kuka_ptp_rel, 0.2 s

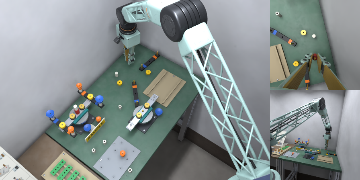R joints 22 53 76 0 50 90, 900 -358 74, 1 0 -100, 92 -38 1, 20. Torso joints 150. Base. Camera 240 432 1312, 34 -43 -84, -80 -60 -1

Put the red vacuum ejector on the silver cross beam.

PTP_REL {A1 -0.33, A2 -3.35, A3 1.03, A4 -0.28, A5 2.29, A6 -1.50}
GRIP(9.7)
